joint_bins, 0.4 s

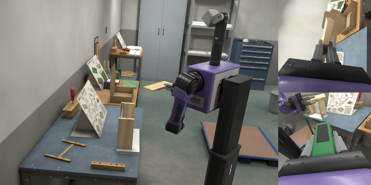R joints 93 65 47 54 146 121 -166, 486 -421 239, 3 97 -23, 100 -3 0, 46. L joints 11 0 112 109 -96 85 -47, 446 -94 282, 100 -4 0, 0 -3 -100, 14. Torso joints 826. Base. Camera -668 1444 878, 63 -70 -33, -73 -68 7

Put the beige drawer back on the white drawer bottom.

128 128 128 129 128 127 129 98 128 128 128 129 128 128 128 1 128 128 128 167
